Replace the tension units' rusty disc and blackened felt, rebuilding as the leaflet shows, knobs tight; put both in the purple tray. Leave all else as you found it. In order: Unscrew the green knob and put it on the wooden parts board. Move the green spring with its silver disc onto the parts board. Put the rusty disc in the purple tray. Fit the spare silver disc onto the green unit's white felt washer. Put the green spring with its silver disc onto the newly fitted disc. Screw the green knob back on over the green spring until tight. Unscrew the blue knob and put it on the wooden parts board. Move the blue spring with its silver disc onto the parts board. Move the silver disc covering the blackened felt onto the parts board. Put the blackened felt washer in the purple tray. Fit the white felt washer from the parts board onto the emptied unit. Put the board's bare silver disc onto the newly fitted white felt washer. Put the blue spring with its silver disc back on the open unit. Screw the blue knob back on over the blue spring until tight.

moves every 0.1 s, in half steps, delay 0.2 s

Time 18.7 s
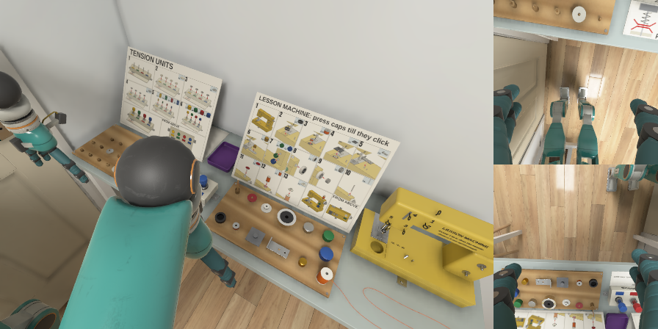C549 R483602283500600500409500541126t500425646i512574647m488574647e473561212 L385626350500600500591500459126t500575645i512426647m488426647e323526343

hold
B501499500
B502496500
B504493499
B506489499
B508485499
B510482499
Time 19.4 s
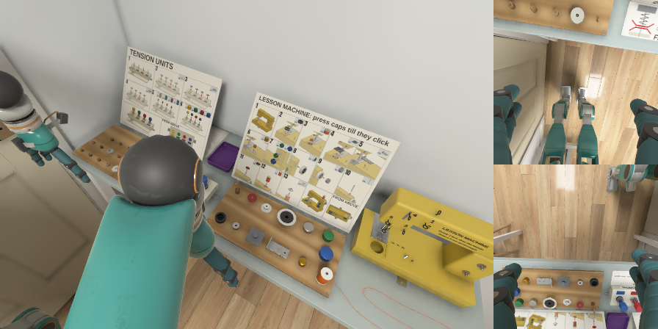C549 R485602283500600500409500541126t500425646i512574647m488574647e475561212 L386626350500600500591500459126t500575645i512426647m488426647e325526343

B512479499
B513476498
B515473498
B516471498
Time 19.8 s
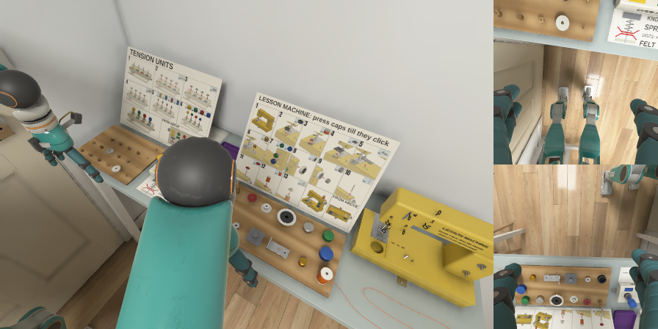C549 R493602283500600500409500541126t500425646i512574647m488574647e483561212 L395626351500600500591500458126t500575645i512426647m488426647e333526344

B517469498
B519466498
B520464498
B520463497
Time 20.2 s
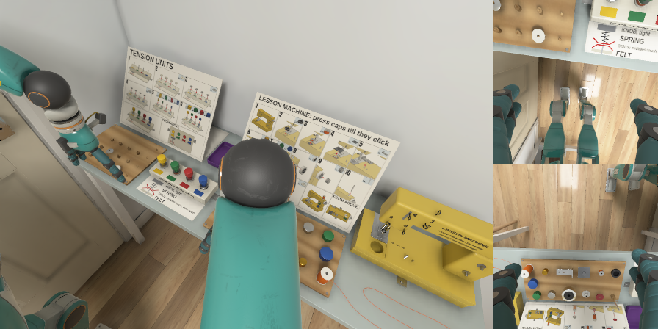C549 R508602283500600500409500542126t500425646i512574647m488574647e497561213 L410626351500600500591500458126t500575645i512426647m488426647e348526345

B521462497
B521462497
B521462498
B521462498
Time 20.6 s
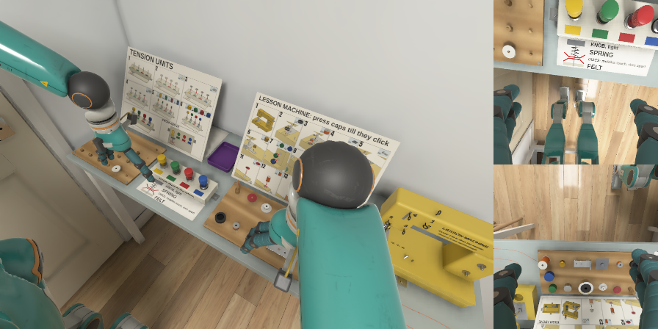C549 R527602284500600500410500543126t500425646i512574647m488574647e515561213 L430626352500600500590500457126t500575645i512426647m488426647e367526347

B521461497
B521462497
B521463498
B520465498
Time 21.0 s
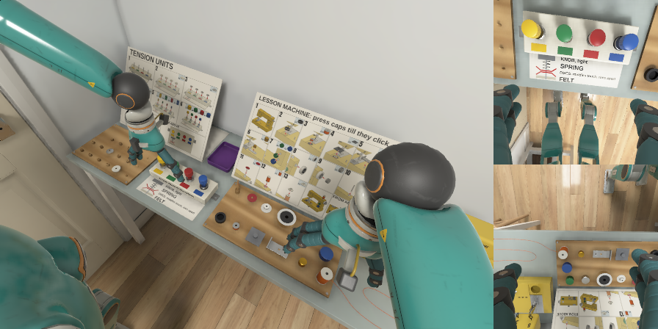C549 R546602284500600500410500543126t500425646i512574647m488574647e534561213 L449626353500600500590500456126t500575645i512426647m488426647e387526348

B518467498
B517469498
B516471498
B515473498
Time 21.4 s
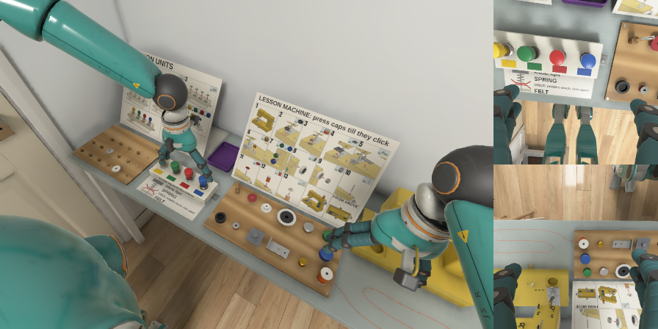C549 R564602284500600500410500544126t500425646i512574647m488574647e551561214 L468626354500600500590500456126t500575645i512426647m488426647e405526349

B513476498
B511479498
B510483499
B508486499
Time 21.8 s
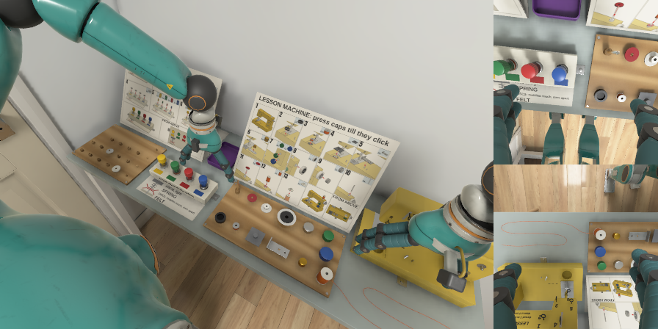C549 R578602284500600500410500545126t500425646i512574647m488574647e565561213 L482626355499600500589500455126t500575645i512426647m488426647e420526350

B506490499
B504493499
hold
hold
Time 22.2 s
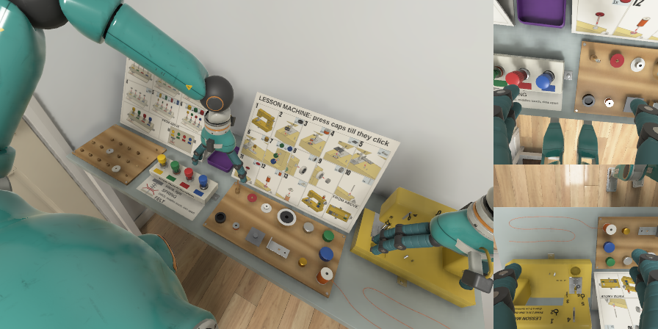C549 R585602284500600500411500545126t500425646i512574647m488574647e572561213 L490626355499600500589500455126t500575645i512426647m488426647e427526350

hold
hold
hold
L492500504500512500500t500498500i500502500m500502500e485508517
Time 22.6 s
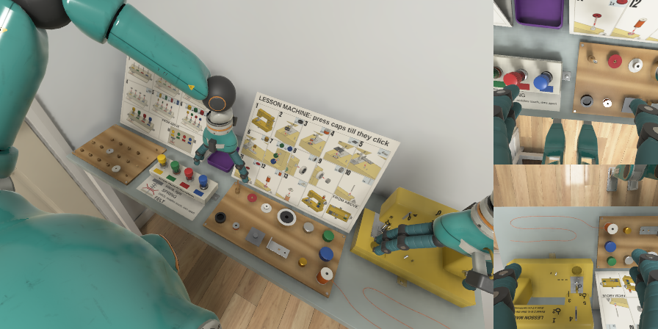C549 R586602284500600500411500545126t500425646i512574647m488574647e572561213 L490626355500600500589500455126t500575645i512426647m488426647e428526350

L481500509500526500500t500490500i500510500m500510500e469516532
L477502511500530500500t500488500i500512500m500512500e466522537
L477502511500530500500t500489500i500511500m500511500e465522534
L479502512500530500500t500492500i500511500m500511500
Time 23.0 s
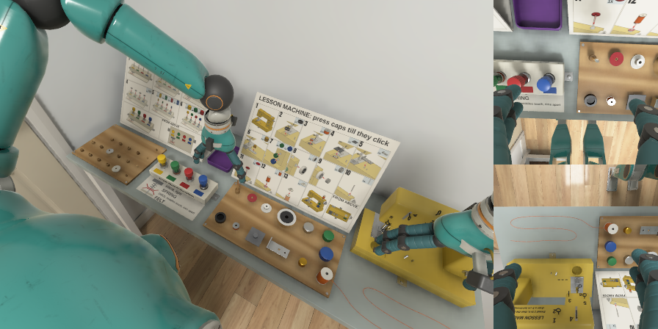C549 R586602284500600500411500545126t500425646i512574647m488574647e572561213 L489626356500600500585500447125t500571646i512430647m488430647e425528354

L479502512500528500500t500494500i500511500m500511500
L477502511500530500500t500495500i500511500m500511500
L479502509500530500500t500494500i500511500m500511500
L477502511500530500500t500493500i500511500m500511500
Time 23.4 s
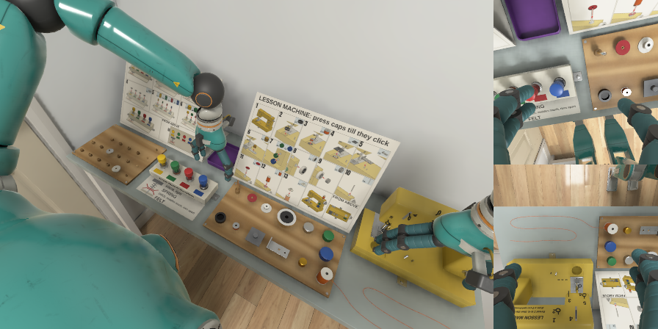C549 R586602284500600500411500545126t500425646i512574647m488574647e572561213 L484627358500600500571500429097t500559646i512445647m488445647e418531360

L477502511500530500500t500492500i500511500m500511500
L477504511500530500500t500491500i500512500m500512500
L479504512500528500500t500491500i500512500m500512500
L480504510499528502500t500491500i500512500m500512500
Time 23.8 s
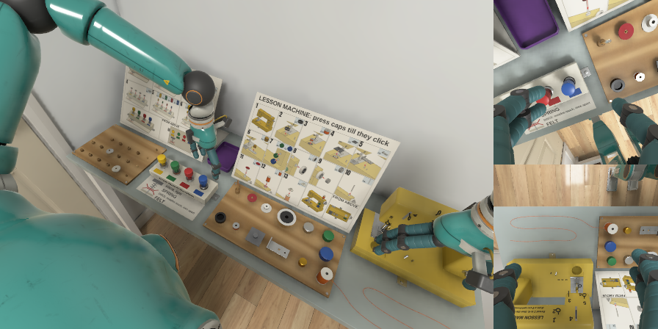C549 R586602284500600500411500545126t500425646i512574647m488574647e572561213 L479627361500600500553500415076t500551646i512458647m488458647e413533363

L479502509499530502500t500492500i500512500m500512500
L477502511500530500500t500489500i500506500m500506500e478504506
L477504511500530500500t500488500i500505500m500505500e476502505
L477506511500530500500t500487500
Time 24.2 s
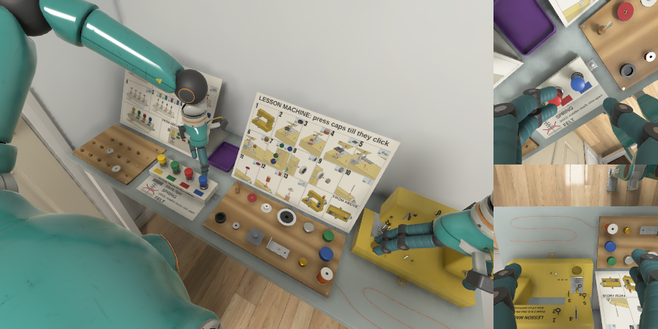C549 R586602284500600500411500545126t500425646i512574647m488574647e572561213 L474628363500600500533500405052t500540646i512472647m488472647e407535365

L479506512500530500500t500496499i500505499m500505499
L480504510500528500500t500489496i500510497m500510497
L479504509500528500500t500497500i500500499m500500499
L477506511500530500500i500497501m500497501
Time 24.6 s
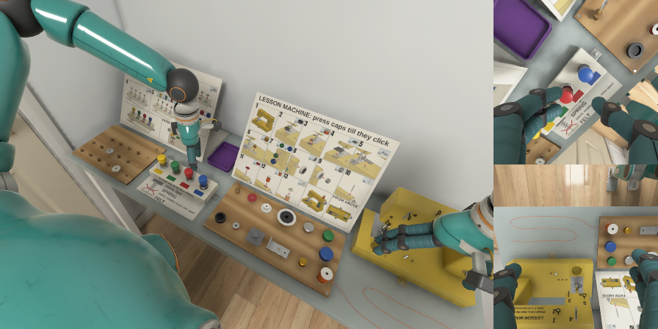C549 R586602284500600500411500545126t500425646i512574647m488574647e572561213 L470629365500600500510500401033t500527646i512477647m488477647e402537367

L479506512500530500500
L480504510500530500500
L480506510500528500500i500499500m500499500e482504502
L477508511500528500500
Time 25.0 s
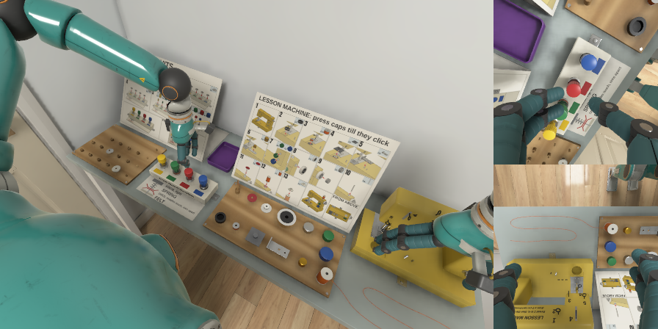C549 R586602284500600500411500545126t500425646i512574647m488574647e572561213 L465630367500600500491500400029t500524646i512478646m488478646e397539368

L479508509500530500500
L480506510500530500500
L480508510500530500500
L480510510500530500500
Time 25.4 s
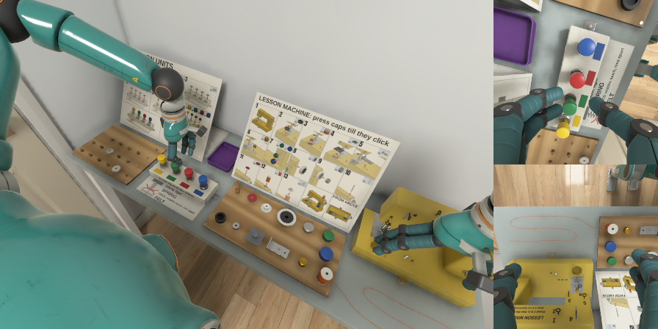C549 R586602284500600500411500545126t500425646i512574647m488574647e573561213 L460631370500600500466500406030t500524646i512477647m488477647e392541369

L480510510500530500500
L480510510500528500500
L481512509500530500500e484506501
L481514509500530500500
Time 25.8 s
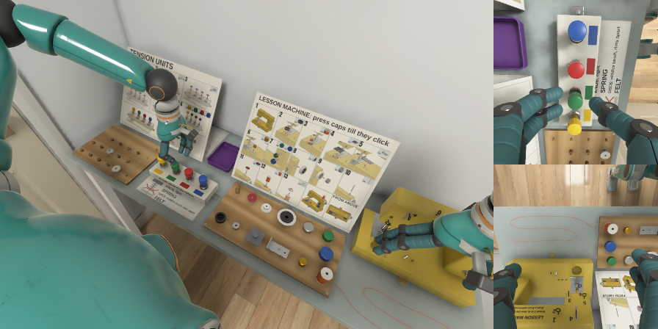C549 R586602284500600500411500545126t500425646i512574647m488574647e572561213 L456633372500600500446500416030t500524646i512477647m488477647e387544370

L484516508500528500500
L485520507500530500500
L488520506500528500500
L492520504500522500500
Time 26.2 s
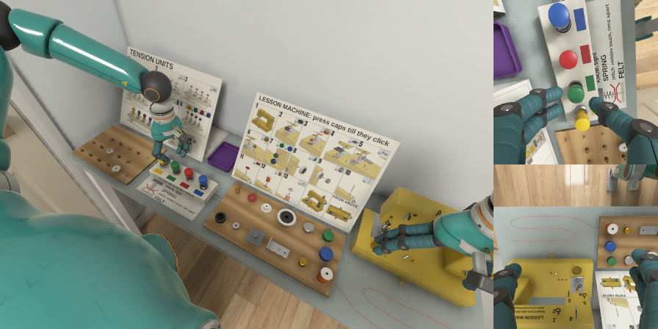C549 R586602284500600500411500545126t500425646i512574647m488574647e572561213 L452636374500600500429500430030t500524646i512477647m488477647e384546371

L497518500502516501500
L500510500
L500504500500502500500
hold
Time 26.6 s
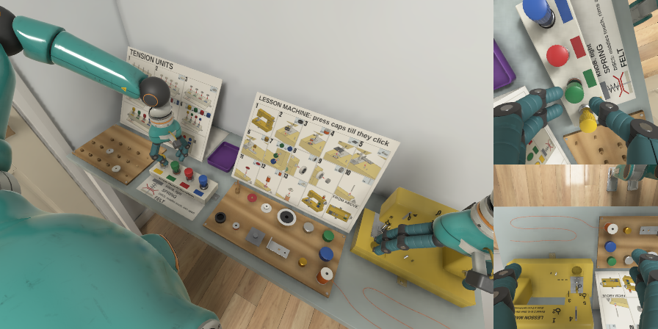C549 R586602284500600500411500545126t500425646i512574647m488574647e572561213 L450640375500600500418500443030t500524646i512477647m488477647e383549372

L500500500
hold
L501508498
L501516498
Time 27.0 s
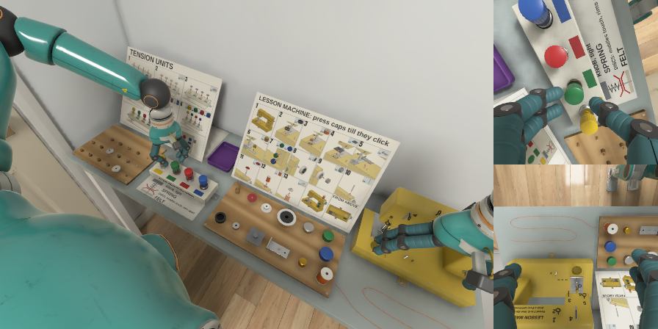C549 R586602284500600500411500545126t500425646i512574647m488574647e572561213 L450641375500600500417500444030t500524646i512477647m488477647e383549372

L500518500
L499516502
L500514500
L500510500e507498500
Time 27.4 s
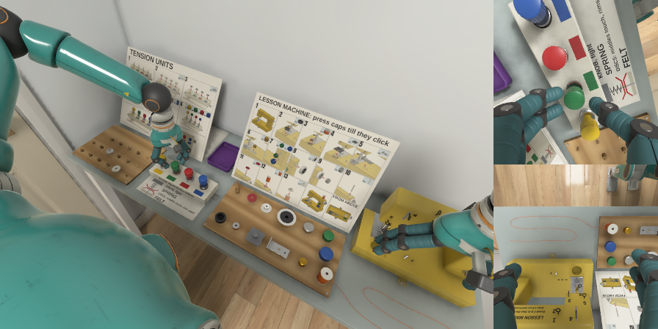C549 R586602284500600500411500545126t500425646i512574647m488574647e572561213 L451644375500600500417500444030t500524646i512477647m488477647e384550373

L500506500
hold
hold
hold
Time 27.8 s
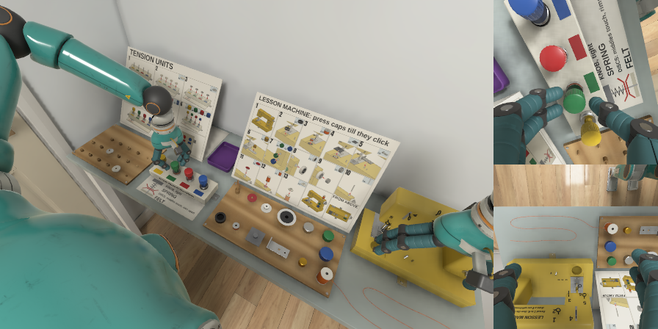C549 R586602284500600500411500545126t500425646i512574647m488574647e572561213 L451646375500600500417500444030t500524646i512477647m488477647e385550373

Lt500494500i500505500m500505500
hold
Lt500494500i500505500m500505500
L500500500500498500500t500494500i500505500m500505500
L500500500500490500500t500499499i500505500m500505500
L500500500500480500500t500497499i500501500m500501500
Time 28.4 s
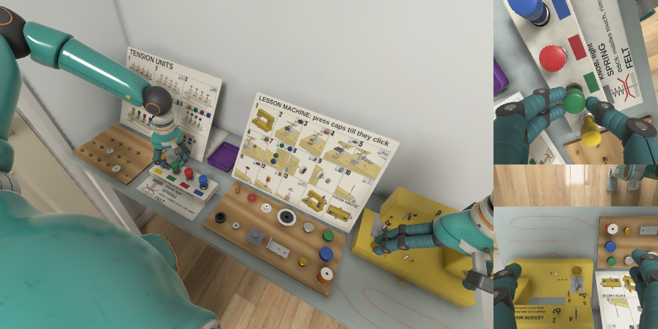C549 R586602284500600500411500545126t500425646i512574647m488574647e572561213 L451646375500600500417500444021t500519646i512481647m488481647e385550373

L501500498500462500500t500487495i500508497m500508497
L501500498500442500500t500476489i500515493m500516493
L500498500500420500500t500477489i500516493m500517493e508490496
L502498501500404500500t500480491i500514495m500515494
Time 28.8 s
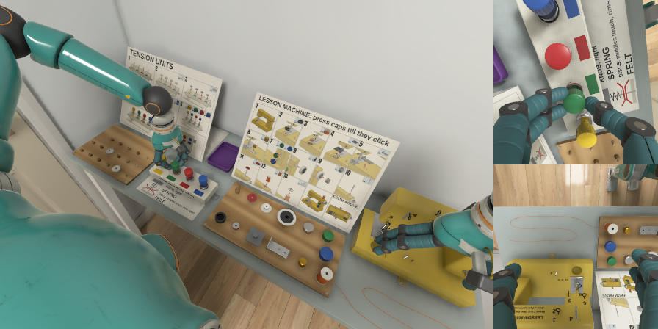C549 R586602284500600500411500545126t500425646i512574647m488574647e572561213 L451646375500600500427500431018t500518646i512483647m488483647e385550373

L502496501500394500500t500479490i500515494m500516493e509484494
L502496501500394500500t500477488i500517493m500518492
L502496501500394500500t500479490i500515494m500516493
L502496501500394500500t500477488i500517493m500518492e512486494
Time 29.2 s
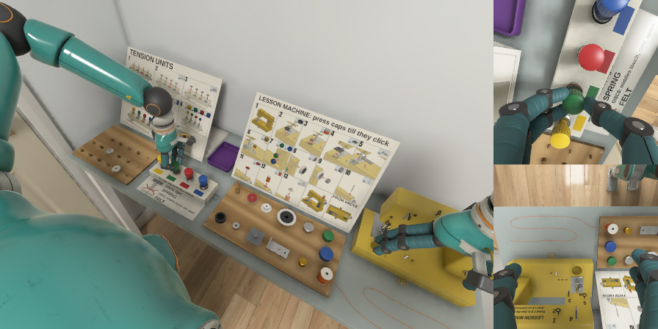C549 R586602284500600500411500545126t500425646i512574647m488574647e572561213 L451646375500600500486500401015t500516645i512484646m488484646e387548372

L502496501500394500500t500474486i500519492m500520491
L502496501500394500500t500473485i500519491e504496498
L499496502499394502500
L499496502499394502500m500521491
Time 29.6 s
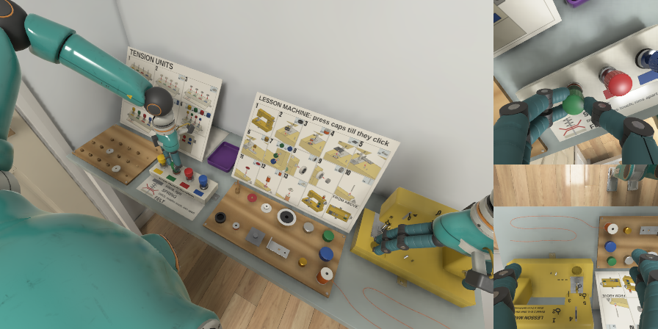C549 R586602284500600500411500545126t500425646i512574647m488574647e572561213 L451646375500600500561500420014t500516645i512485646m488484646e389545371

L499496502500394500500i500519492e501498498
L499496502500394500500e493500500
L497494500500394500500
L498496499500394500500e500502500
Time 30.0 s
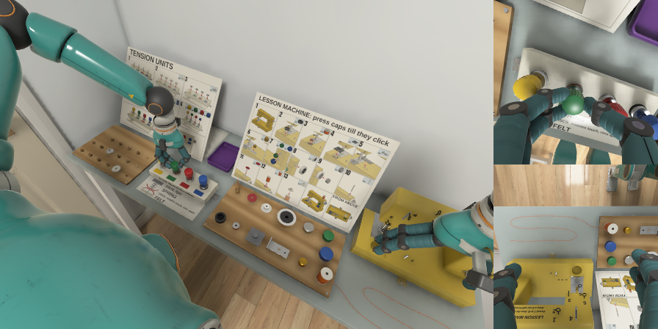C549 R586602284500600500411500545126t500425646i512574647m488574647e572561213 L452646375500600500599500487014t500515645i512485646m488484646e389545371

L498496499500394500500
L498494499500394500500
L498496499499394502500e497502500
L498496499499394502500
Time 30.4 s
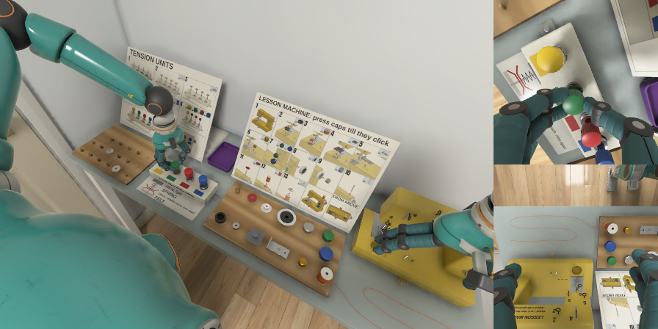C549 R586602284500600500411500545126t500425646i512574647m488574647e572561213 L451646376500600500578500562014t500516645i512485646m488484646e389545371

L498494499500394500500
L500496497500396500500e494502501
L500496497500394500500
L500494497500392500500
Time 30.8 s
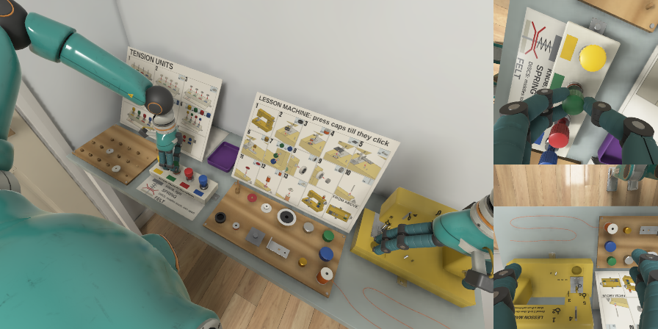C549 R586602284500600500411500545126t500425646i512574647m488574647e572561213 L451646376500600500511500599014t500515645i512485646m488484646e389544371

L500494497500394500500
L500496497500398500500
L501494498500422500500
L501494498500446500500
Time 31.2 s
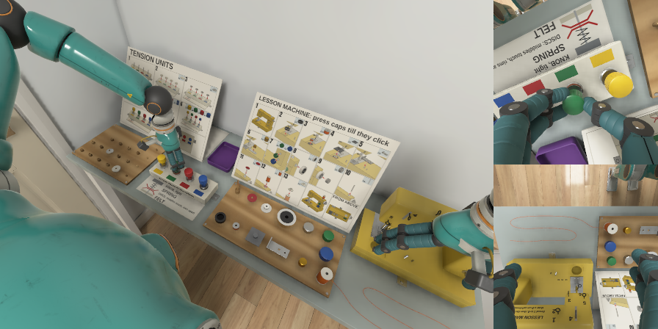C549 R586602284500600500411500545126t500425646i512574647m488574647e572561213 L450646376500600500444500583014t500515645i512485646m488484646e389544371

L503496500500472500500
hold
hold
L503494500502504501500t500480490i500515494m500516493
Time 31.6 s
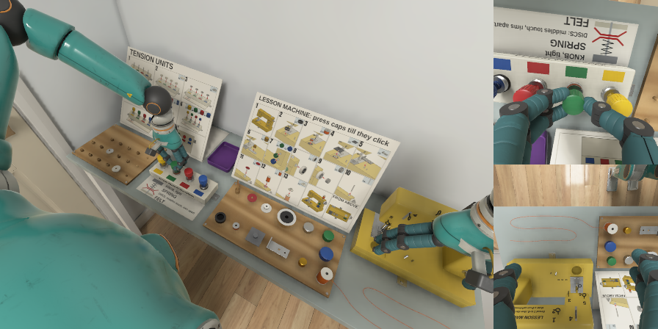C549 R586602284500600500411500545126t500425646i512574647m488574647e572561213 L450646375500600499410500544014t500515645i512485646m488485646e390542370

L503494500502508501500t500493497i500505498m500506498
L503496500500518500500t500501500i500499500m500499500
L502496501501532498500t500501500i500498500m500498500
L502496501501562498500t500502500i500497500m500496500
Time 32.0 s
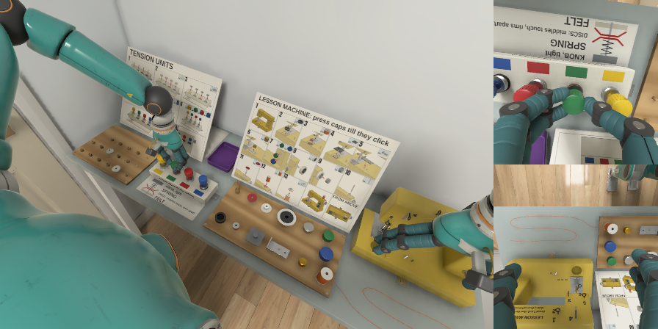C549 R586602284500600500411500545126t500425646i512574647m488574647e572561213 L450646375499600500411500545015t500517645i512485646m488484646e391542370

L500498500500592500500t500502499i500497500m500496500
L500500500499606502500i500497500m500497500
L500502500500608500500i500499500e494514505
L500502500500608500500
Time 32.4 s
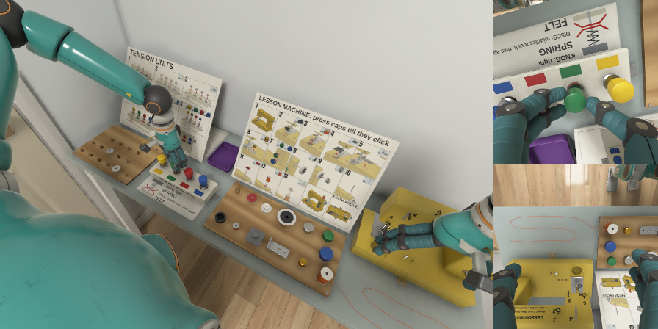C549 R586602284500600500411500545126t500425646i512574647m488574647e572561213 L451645375500600500439500579022t500521646i512481646m488481646e389544371

L500500500500606500500t500501500i500499500
L500500500500606500500m500499500
L502500501500606500500e495508504
L501500498500608500500
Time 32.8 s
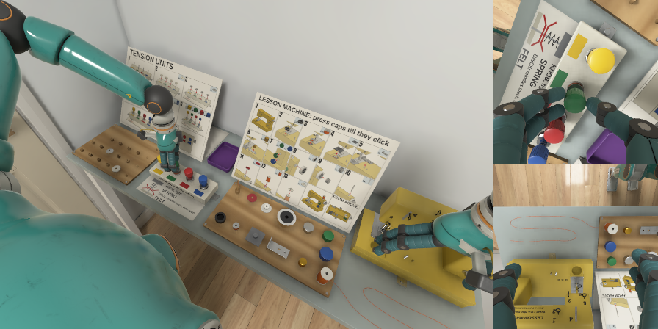C549 R586602284500600500411500545126t500425646i512574647m488574647e573561213 L451645375500600500514500599025t500521645i512480646m488479646e387548372

L501500498500608500500
L500502497500608500500e492512504
L500500500501608498500t500501500
L501500498500606500500e498510503
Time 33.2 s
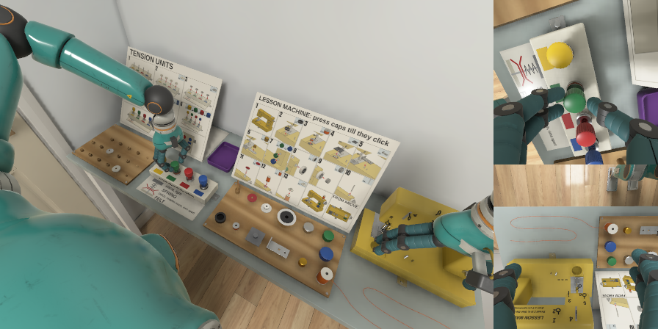C549 R586602284500600500411500545126t500425646i512574647m488574647e572561213 L451645375500600500581500559026t500522645i512479646m488479646e386551373

L500500497500606500500
L501498498500608500500e499506502
L498500499500608500500
L498500499500608500500
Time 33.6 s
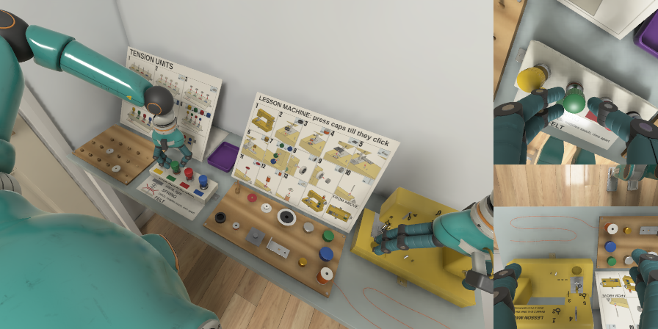C549 R586602284500600500411500545126t500425646i512574647m488574647e572561213 L451645375500600500598500483027t500523645i512479646m488479646e384553374

L498500499498606499500e494506501
L498500499498608499500
L500500500500608500500
L498500499500606500500
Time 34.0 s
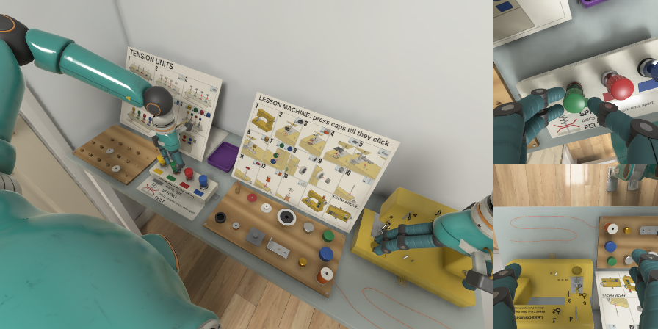C549 R586602284500600500411500545126t500425646i512574647m488574647e572561213 L451645375500600500556500417027t500523645i512479646m488479646e383555374

L497500500500606500500e494506501
L497500500500608500500
L500498500500608500500e496506502
L499500502500608500500
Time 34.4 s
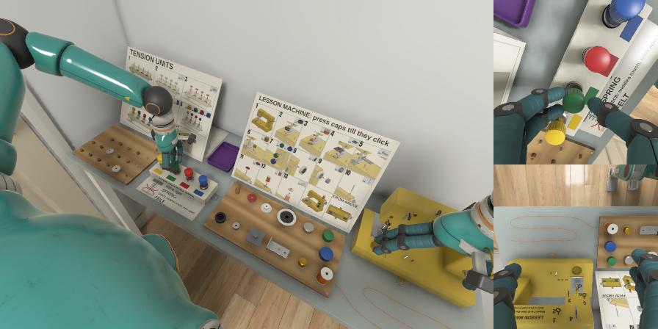C549 R586602284500600500411500545126t500425646i512574647m488574647e572561213 L451646375500600500479500402027t500523645i512479646m488479646e382557375

L499502502500604500500e499504502
L499500502498580499500
L500498500500552500500
L500500500500528500500
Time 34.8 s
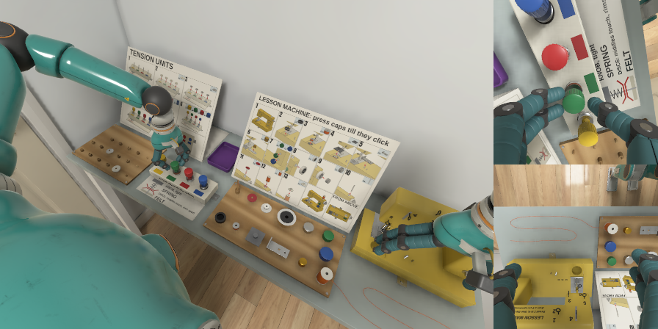C549 R586602284500600500411500545126t500425646i512574647m488574647e572561213 L450646375500600500415500447027t500523645i512479646m488479646e381558375

hold
hold
hold
L500500500500498500500t500496500i500504500m500504500
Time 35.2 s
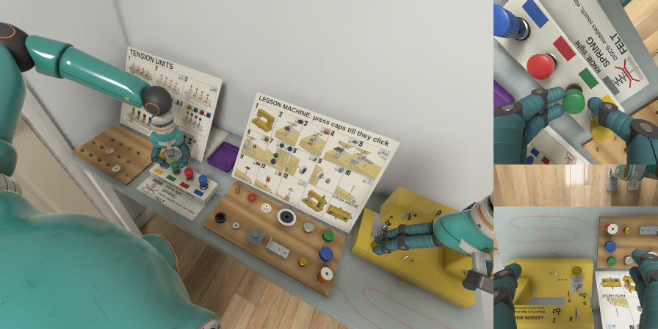C549 R586602284500600500411500545126t500425646i512574647m488574647e572561213 L451645375500600500405500469027t500523645i512479646m488479646e381559375

L500500500500494500500
L500500500500490500500i500504500m500504500
L500500500500482500500t500496500i500504500m500505500
L500500500500462500500i500499500m500499500
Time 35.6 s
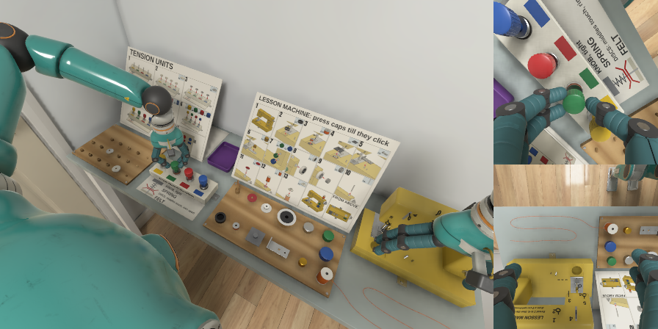C549 R586602284500600500411500545126t500425646i512574647m488574647e572561213 L451645375500600500406500466021t500520645i512482646m488481647e381559375

L500500500500440500500t500497499i500503499m500503499e503492500
L500500500500418500500t500493497i500506498m500507497
L501500498500400500500t500489495i500510496m500511496
L501500498500390500500e506492499
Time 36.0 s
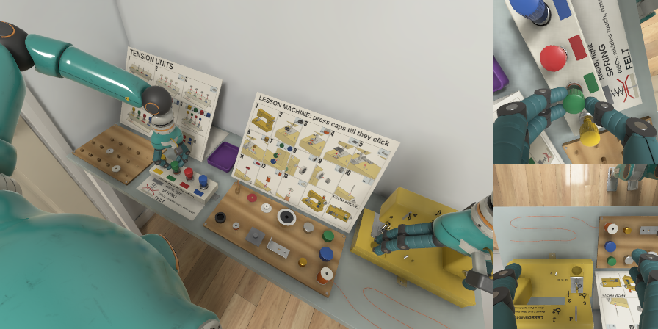C549 R586602284500600500411500545126t500425646i512574647m488574647e572561213 L451645375500600500423500436019t500518645i512482646m488482647e381558375

L501498498500388500500t500489496i500510497
L502498501500388500500e508488499
L502498501499388502500
L500498500502388501500
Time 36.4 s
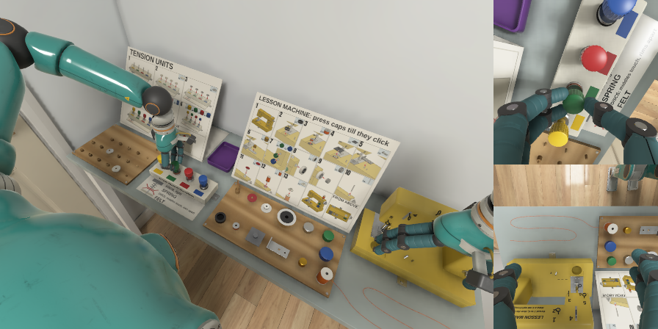C549 R586602284500600500411500545126t500425646i512574647m488574647e572560213 L451646375500600500492500400017t500517644i512484646m488483646e382557375

Re499500502 L500500500502388501500e507488497
L500498500500390500500
L500498500500390500500
L500498500500388500500e505488496
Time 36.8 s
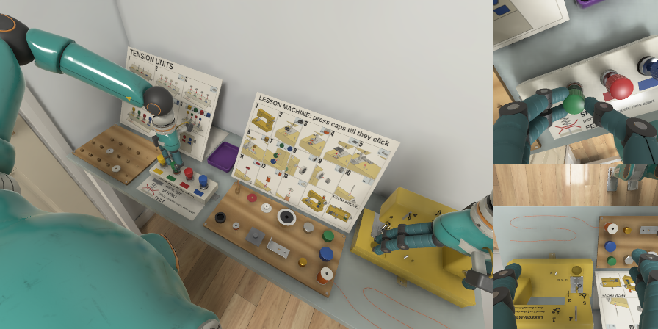C549 R586602284500600500411500545126t500425646i512574647m488574647e572560213 L451646375500600500569500427016t500517645i512484646m488484646e383555374

L500498500500388500500
L500498500500388500500e511486495
L500500500500390500500
L500498500500388500500
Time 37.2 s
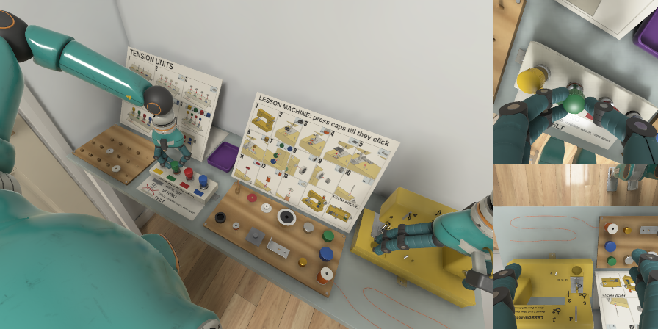C549 R586602284500600500411500545126t500425646i512574647m488574647e572560213 L451645375500600500600500502017t500517645i512484646m488484646e384553374

L499498502500390500500e505490496
L500498500500390500500
L500498500500388500500e509484494
L500498500500388500500
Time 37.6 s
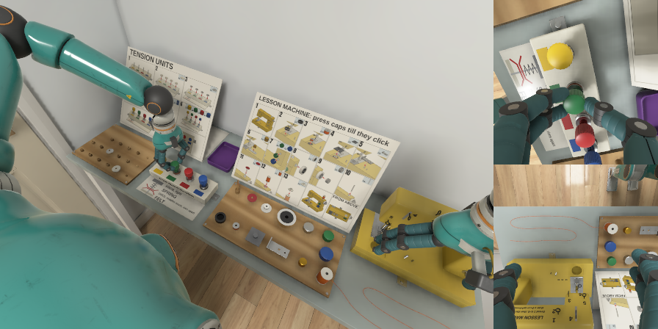C549 R586602284500600500411500545126t500425646i512574647m488574647e572560213 L451645376500600500566500575017t500517645i512484646m488484646e385550373

L498498499500388500500
L498498499500390500500e507482493
L500498500500390500500
L500498500500388500500
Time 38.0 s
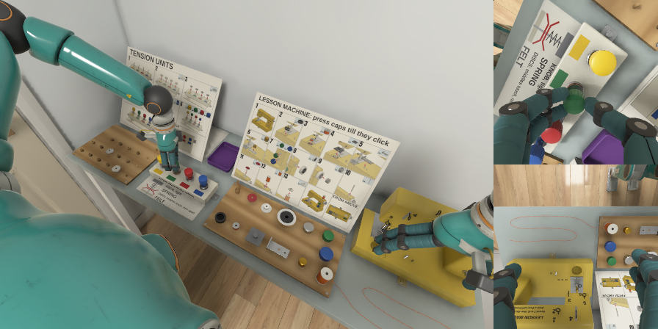C549 R586602284500600500411500545126t500425646i512574647m488574647e572560213 L451645376500600500489500599017t500518645i512484646m488484646e387547372

L498498499498392499500e509482491
L500498500500414500500
L500498500500436500500
L500498500500466500500t500490496i500507497m500506498
